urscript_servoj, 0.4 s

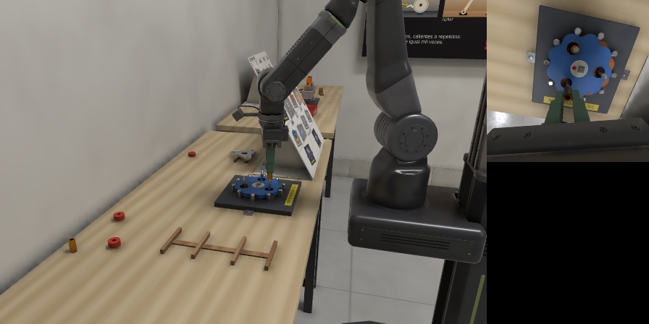R joints -17 23 116 0 41 1, 389 29 101, 0 0 -100, 28 -96 0, 14. Torso joints 485. Base. Camera 184 1013 494, 26 -90 -35, -96 -27 0
servoj([-0.2896, 0.4081, 2.0227, -0.0055, 0.7069, 0.0093])
rq_move(223)
set_torso([0.485])
set_base([0.000, 0.000, 0.0000])

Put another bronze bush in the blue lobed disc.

servoj([-0.2894, 0.4345, 2.0316, -0.0058, 0.6704, 0.0094])
rq_move(239)
set_base([0.000, 0.000, 0.0002])
